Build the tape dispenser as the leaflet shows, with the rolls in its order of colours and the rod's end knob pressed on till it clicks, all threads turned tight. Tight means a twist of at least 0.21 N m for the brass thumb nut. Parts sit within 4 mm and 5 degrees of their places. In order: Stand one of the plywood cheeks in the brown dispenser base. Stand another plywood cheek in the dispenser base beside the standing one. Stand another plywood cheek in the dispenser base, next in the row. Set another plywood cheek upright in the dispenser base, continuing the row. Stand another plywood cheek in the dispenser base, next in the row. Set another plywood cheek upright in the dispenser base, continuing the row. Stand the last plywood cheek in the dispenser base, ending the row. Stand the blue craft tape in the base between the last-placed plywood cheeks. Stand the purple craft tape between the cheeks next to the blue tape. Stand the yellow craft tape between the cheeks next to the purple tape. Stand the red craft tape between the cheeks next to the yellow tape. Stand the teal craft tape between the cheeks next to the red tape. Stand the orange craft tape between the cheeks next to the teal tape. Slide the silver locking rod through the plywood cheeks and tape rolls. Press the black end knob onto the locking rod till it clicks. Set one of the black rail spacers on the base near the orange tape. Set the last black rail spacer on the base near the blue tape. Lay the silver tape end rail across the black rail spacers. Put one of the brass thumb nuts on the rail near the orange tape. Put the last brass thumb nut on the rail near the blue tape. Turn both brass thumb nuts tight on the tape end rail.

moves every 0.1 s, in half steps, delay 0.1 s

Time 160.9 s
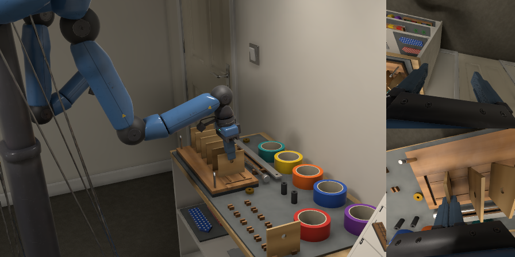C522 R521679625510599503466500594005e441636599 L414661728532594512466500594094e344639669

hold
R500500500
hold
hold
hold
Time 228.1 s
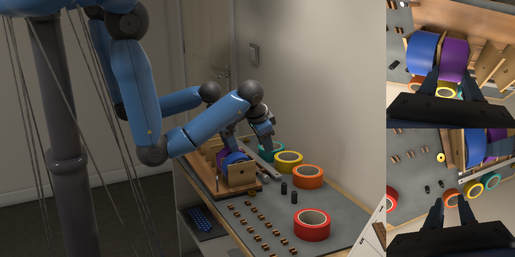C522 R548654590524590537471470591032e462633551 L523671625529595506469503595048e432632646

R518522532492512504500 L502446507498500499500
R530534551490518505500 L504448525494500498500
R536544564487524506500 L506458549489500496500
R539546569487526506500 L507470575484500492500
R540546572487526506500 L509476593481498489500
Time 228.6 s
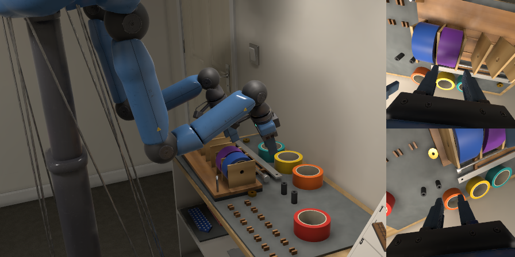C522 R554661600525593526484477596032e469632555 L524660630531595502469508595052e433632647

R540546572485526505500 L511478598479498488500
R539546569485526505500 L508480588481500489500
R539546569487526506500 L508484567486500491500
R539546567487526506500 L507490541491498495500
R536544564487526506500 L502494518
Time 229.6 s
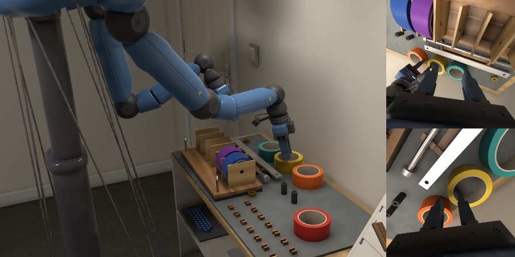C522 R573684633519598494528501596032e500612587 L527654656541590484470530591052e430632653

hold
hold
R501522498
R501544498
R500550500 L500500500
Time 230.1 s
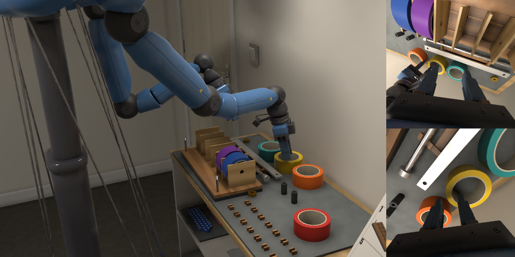C522 R573686633519598494528500596032e501611587 L526653656541590484470529591052e430632653

R500546500
R500526500
hold
R500498500
R498500499500502500468
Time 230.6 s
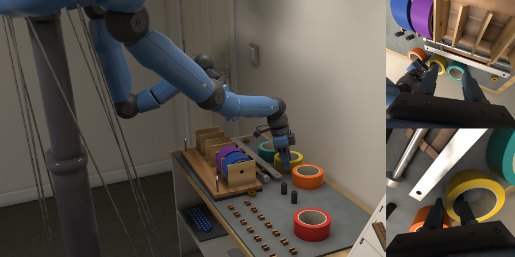C522 R573695633519598494528501596032e505607590 L527654656541590484470529591052e430632653

hold
hold
hold
hold
hold
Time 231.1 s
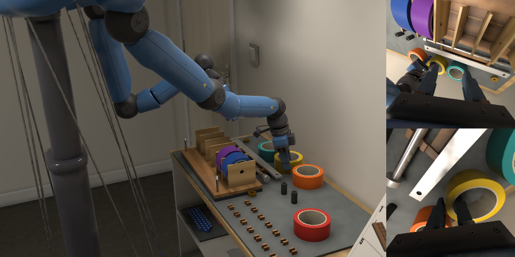C522 R573695633519598494528501596018e505607590 L526654656541590484470529591052e430632653

R500494500
R500472500
R498450499503498499500
R485442499511494500500
R472442496517488500500
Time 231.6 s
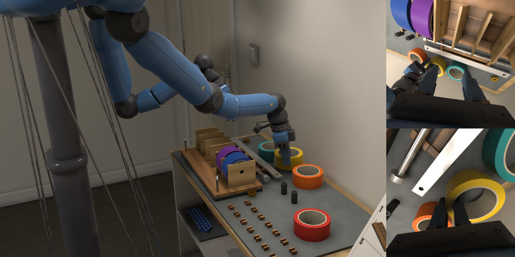C522 R572688633519598496527499596018e499613585 L527654656541590484470530591052e430632653

R459452496523484500500
R453462496527480501500
R451466495529478502500
R453468496530480500500 L498498499498500499514
R451468495530480500500 L497486497491502497500
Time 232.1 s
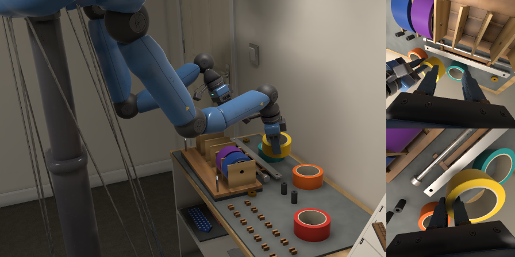C522 R561676632517596522510476596018e485626571 L526653656541590484470530591052e430632653

R450466497530480500500 L493472495482502496500
R450466497530480500500 L490458492474502495500
R448466496529480502500 L486450491467502492500
R449464494529478502500 L486446491465502491500
R449464494530478500500 L487448489465502491500
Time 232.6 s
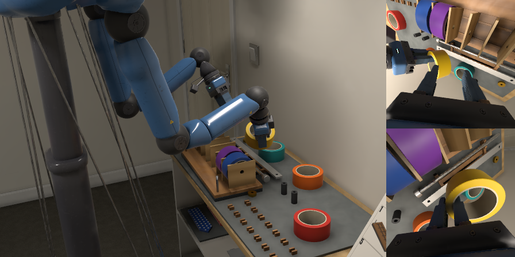C522 R547667631510586550493450586018e473631560 L524644654545581464474551582052e429632654

R449466494530480500500 L492454487467502492500
R451466495527482501500 L498468482472502494500
R460472494523484502500 L510494478482500496500
R472480496516488502500 L518516475492500499500
R485490499508494501500 L512516483
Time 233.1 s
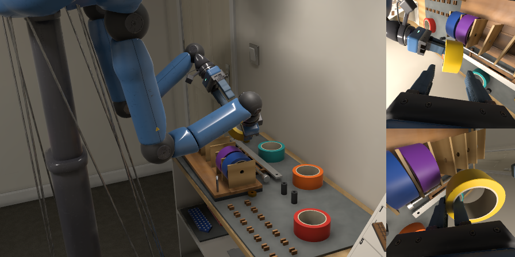C522 R535659630500572569480432571018e465633554 L523636650549568446478570568066e429632655

L506506496
hold
R500498500502500501500
hold
hold
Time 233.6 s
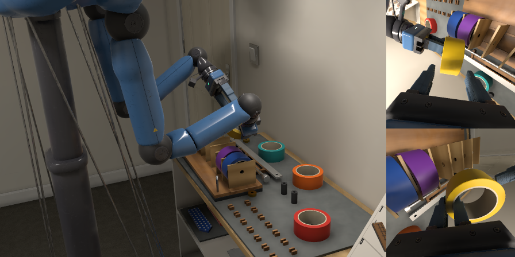C522 R533658629497569572478429567018e464633553 L525638648549568445478571567066e429633655

L508510490
L516520480
L518524479
L515522482
L509512488
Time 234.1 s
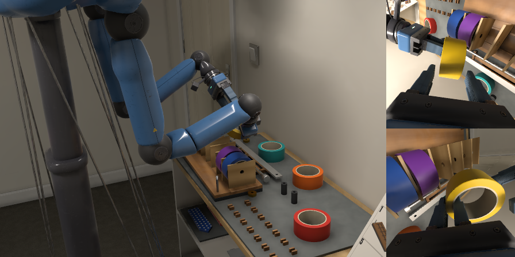C522 R533658629497569572478429567018e464633553 L528642644549568445478571567066e429633654

L503502497
hold
L498500499500500500460
L498500499500500500460
L500500500500500500460
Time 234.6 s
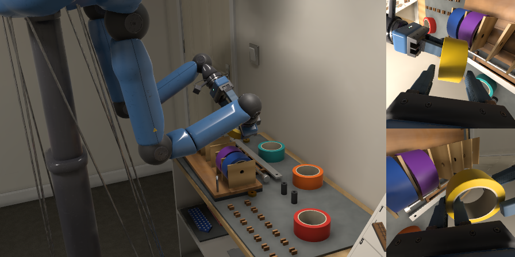C522 R533658629497569572478429567018e464633553 L529643643549568445478570567066e429633654

hold
L500498500500500500460
L499498502500498500490
R500500500500500500514 L498498499500498500490
L500500500500500500490
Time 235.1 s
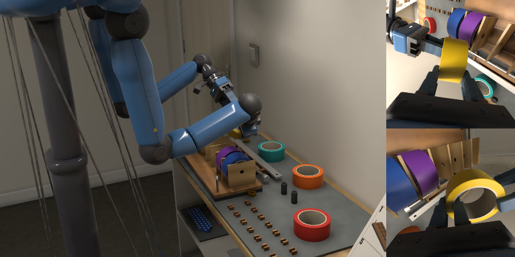C522 R533658629497569572478429567018e464633553 L529643643549568445478571567048e429633654

hold
hold
hold
L498498499
R499496497
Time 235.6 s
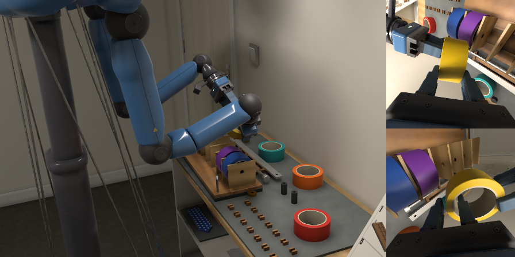C522 R533658629497569572479429567032e464633553 L529643643549568445478570567048e429632654

R504482482
R510468467499500497500
R514464461495500496500 L494498498508498501500
R515470459489502494500 L491498495520498503500
R514486461483504489500 L488500491528498504500
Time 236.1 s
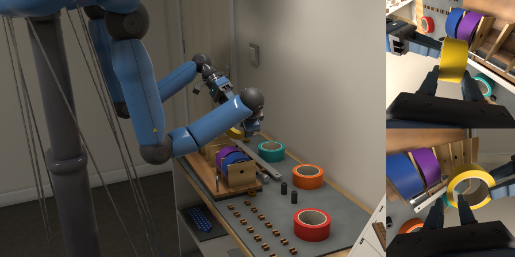C522 R536651621500572569477433570032e465633553 L528643643548572451476565572048e429633653

R515502465476504485500 L486500493533498503500
R514510467473504482500 L484500492535498504500
R514510467471504481500 L484498492537498505500
R514508467471506481500 L483496494537498505500
R513506469473506482500 L483496494535498504500
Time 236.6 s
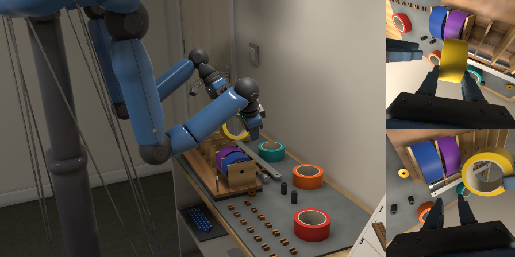C522 R540653612516586549471457585032e464633553 L524643641546586479472536589048e428633651

R512506472478504486500 L484498492535498504500
R509504480483502489500 L484498492535498504500
R504502489491502495500 L484500492534498506500
L481504493530498506500
L481516493519498507500
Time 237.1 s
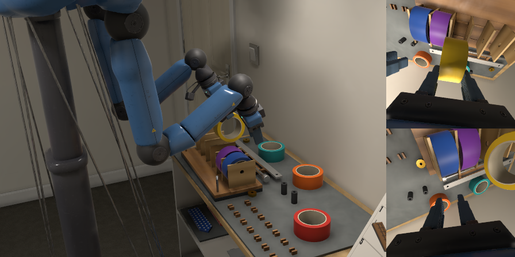C522 R542654607524590537470470591032e463633553 L520644639542590509469505595048e429633648

L483526494508500507500
L488520498
L494506500499500502500
hold
hold
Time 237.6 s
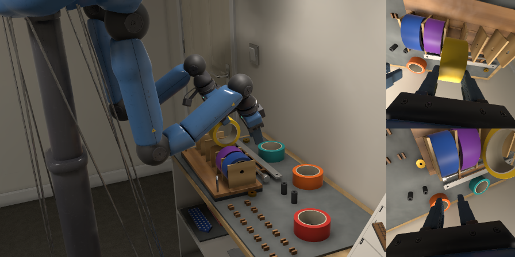C522 R542654607524590537471470591032e463633553 L517648638538592512469500595048e427633649

hold
hold
L500502500
L500506500499500502500
L500510500
L500510500499500502500
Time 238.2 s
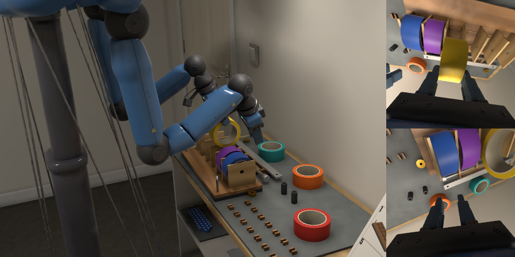C522 R542654607524590537471470591032e463633553 L517649638537592512469500595048e427633649

L500510500499500502500
L500510500499500502500
L500508500499500502500
hold
hold
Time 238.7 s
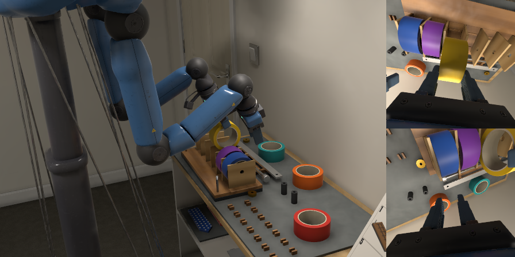C522 R542654607524590537471470591032e463633553 L517652638536593511469500595048e427633649

hold
L502520501499500504500
L502542501497500509500
L504556501495500509500
L503558503492500505500
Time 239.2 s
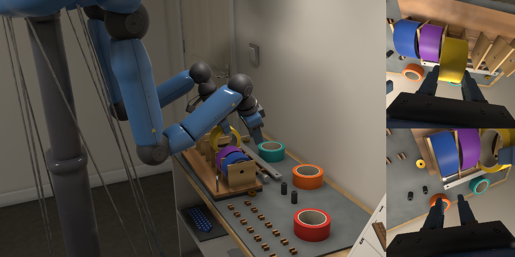C522 R542654607524590537471470591032e463633553 L518660639531595509469501595048e427633649

L499550502494500504500
L499538502497500501500
L498532499
L498526499
L498514499
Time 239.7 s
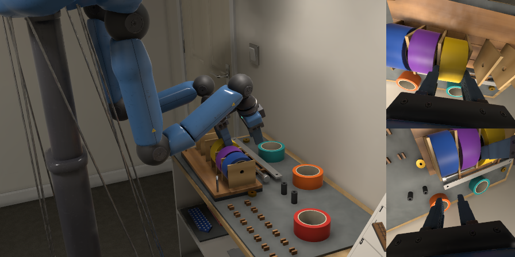C522 R542654607524590537471470591032e463633553 L518670639529595506469503595048e425633650

hold
hold
R511510476496500501500 L500500500499500502510
R523520449493500502500 L500500500499500502504
R534530423490498503500 L500500500500500500500
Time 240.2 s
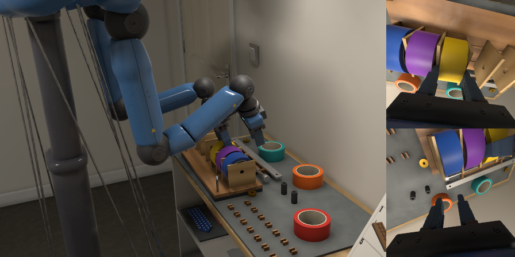C522 R545656602523591535471472592032e463633553 L518671639529596506469503595048e425633650

R542536407487498506500
R544538401485500505500
R544538401485500505500 L500496500
R542538401485498505500 L500478500
R542538401485498505500 L500458500
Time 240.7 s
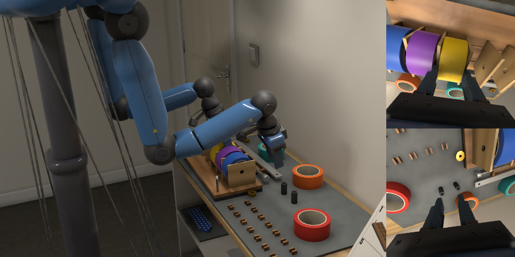C522 R556666576518595524470482594032e470632551 L518670639529595506469503595052e425633650

R544538401486498503500 L500450500
R545538399486500503500 L498456499
R544538401485500505500 L500474500
R544538401485498505500
R544536401485498505500 L500500500
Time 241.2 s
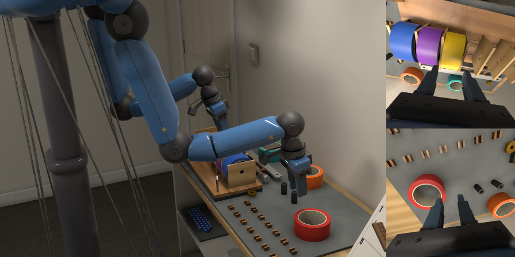C522 R568677548513598512469492595032e482629547 L518661639529595506469503595052e427633649

R544536403483500505500
R535528421486500503500
R524520445491498501500
R513510471
hold
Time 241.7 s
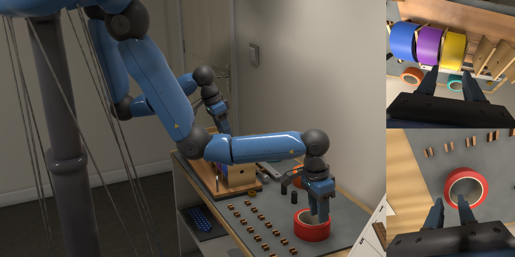C522 R576684530510599504469500595032e492625543 L518661639529595506469503595052e427633649

R500498500
hold
R502502501
R500522500
R500542500
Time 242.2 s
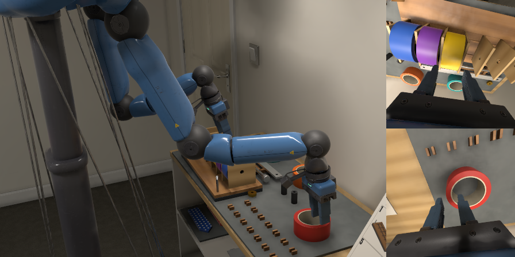C522 R577686530510599503469500595032e492625542 L518661639529595506469503595052e427633649

R500550500
R500544500
R500526500
hold
R500500500500502500500
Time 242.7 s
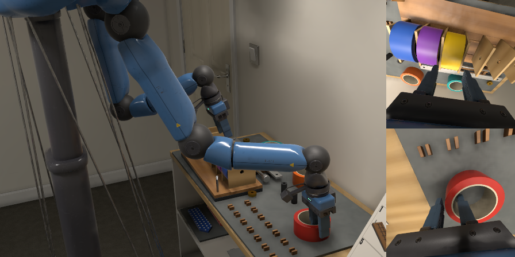C522 R577695530510599503469500595032e493625542 L518661639529595506469503595052e427633649

R498500499500502500468
hold
hold
R500498500
hold
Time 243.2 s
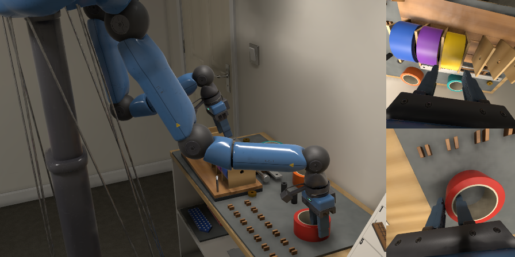C522 R577695530510599503469500595019e493625542 L518661639529595506469503595052e427633649

hold
R500494500
R499470502
R497442508502500501500
R485422531508500503500
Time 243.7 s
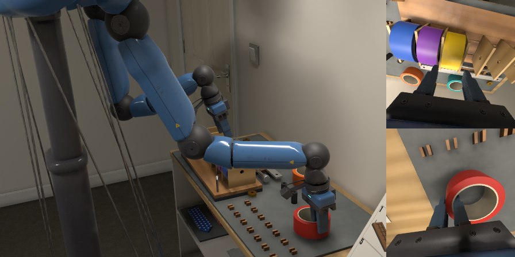C522 R577689531510599503469500595017e492625543 L518661639529595506469503595052e427633649

R473418556513500505500
R464426576517500506500
R459438589521500507500 L499498502498500499514
R456452599524500509500 L503488503491500497500
R454462604526498510500 L504476506483500494500
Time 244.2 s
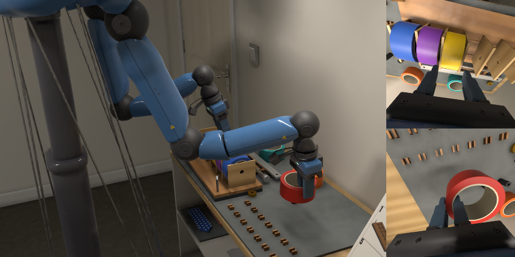C522 R568672548506598517470486594017e487627546 L518661639529595505469505595052e427633649

R450472608526498510500 L505466508475500493500
R450480609526500510500 L507458509467500490500
R449484611526500510500 L509454512466500488500
R451484612526500510500 L509454512466500488500
R449484611526500510500 L509454512466500488500
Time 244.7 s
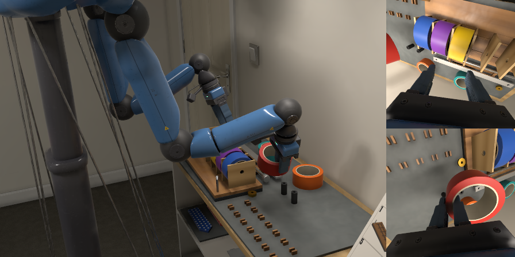C522 R554665580497591541472460587017e478630551 L521649642539589476471536589066e427633651

R450482609527500508500 L509452512465500490500
R452482610529500508500 L509452512465500490500
R452482608528500510500 L509454510466500488500
R450482608526500510500 L512462507470500489500
R452482604524500509500 L515474501475500493500
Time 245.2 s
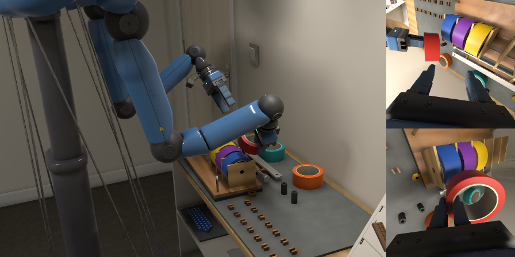C522 R541660610490579561476439575017e471632554 L523637645547573451477565573066e429633654

R461484584521500506500 L519498488483500494500
R475488557516500504500 L520516480
R485494529509500503500 L512516483498500499500
hold
R500500500
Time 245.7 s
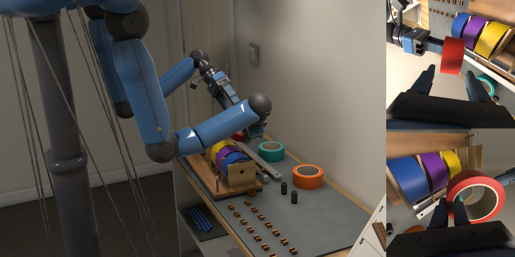C522 R535658623488571569478430568017e469632554 L527638642549567445478571567066e429633654

hold
L500500500
L507510492
L515520482
R500498500502500501500 L516524478499500502500
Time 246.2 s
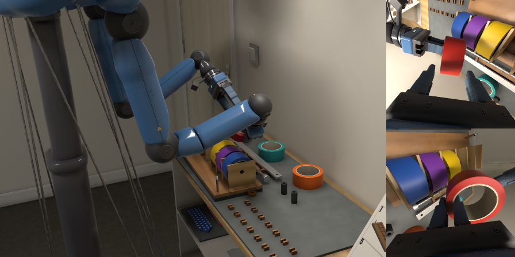C522 R535658623488571569478430568017e469632554 L529640640549567445478571567066e429633653

L516520480
L509512488500498500500
hold
hold
L499498502500500500460
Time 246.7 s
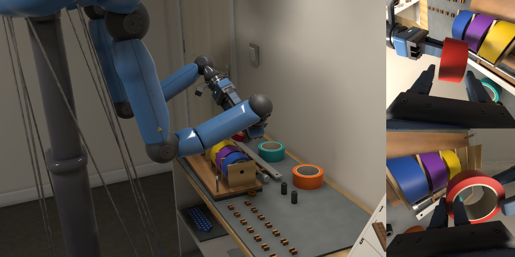C522 R535658623488570570478429567017e469632554 L531643637549568445477571567066e429633653

L500500500500500500460
L500500500500500500460
hold
hold
L500498500500500500460
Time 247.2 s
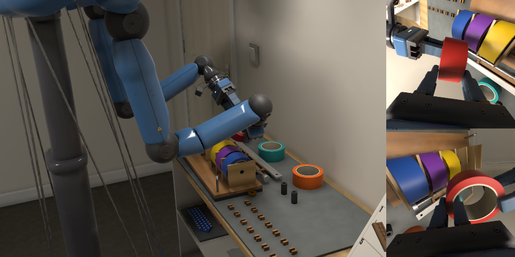C522 R535658623488570570478429567017e469632554 L531643637549568445477571567048e429633653

L500498500500500500490
L500500500500500500490
R498500499500500500515 L500500500500500500490
hold
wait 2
R501496496
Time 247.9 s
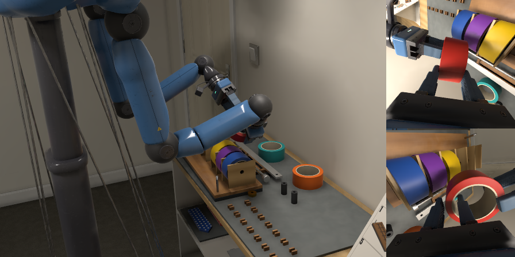C522 R535658623488570570478429567032e469632554 L531643637549568445477571567048e430633653

R507480481
R512466468499500497500 L497498501502500501500
R513466464495502496500 L492498505510500502500
R512472466490504492500 L485498512519498500500
R511488476484506486500 L479500518526498503500
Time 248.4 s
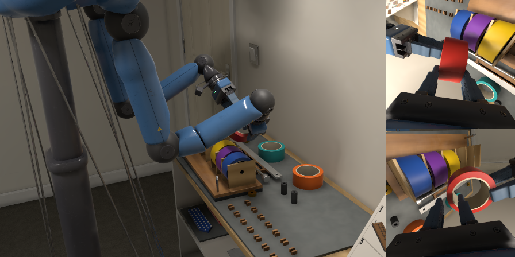C522 R537652617490572568477432569032e470632554 L530643638548571449477567571048e429633653

R507502486478506479500 L475500523533498503500
R505508491475508476500 L472500524537498505500
R508508490475510476500 L472500524537498505500
R509508488474508478500 L474498525537498505500
R509508488474508478500 L476496525534498506500
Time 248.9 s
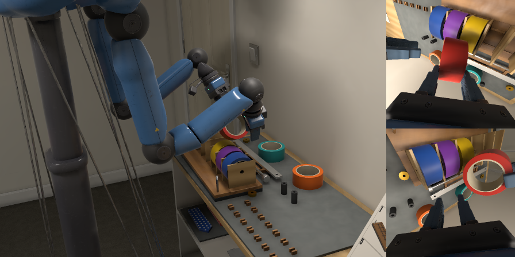C522 R539652613508584553472451582032e466632554 L524644644547584473473543586048e427633652

R507506492480508480500 L476496525534498506500
R505502493484506486500 L474498525537498505500
R501500496490502492500 L473500522535498504500
L474504520530498505500
L475518510519498507500
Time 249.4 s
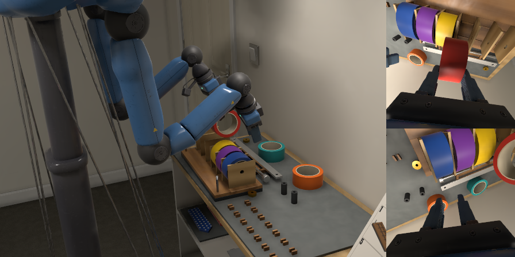C522 R541653611524590537471471591032e463633554 L517643651543590504470510595048e424633651

L480526501507500509500
L487520500
hold
R500500500
hold
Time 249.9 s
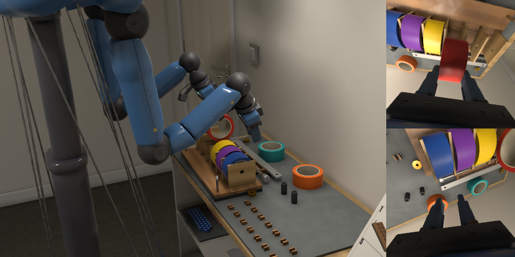C522 R541654611524590537470471591032e463633554 L513648652538592512469500595048e421633651

hold
L501502498
L501508498499500502500
L500512500
L502510501499500502500
L500510500499500504500
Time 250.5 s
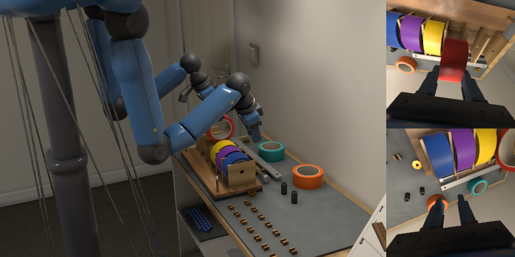C522 R541653611524590537470471591032e463633554 L513650652537592512469500595048e421633651

L500508500
L500504500
hold
hold
L502520501499500504500
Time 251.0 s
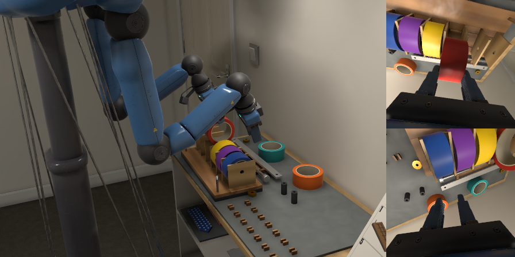C522 R541653611524590537470471591032e463633554 L513652652536593511469500595048e421633651

L504542501497500509500
L503556503493500508500
L501558503492500505500
L499550502494500504500
L497538501
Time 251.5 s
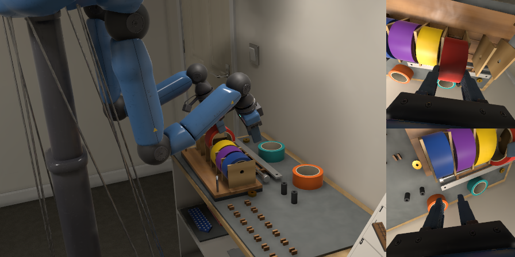C522 R541654611524590537470471591032e463633554 L514664653530595506469503595048e420633651

L498530499
L498526499
L500514500
L500504500
hold
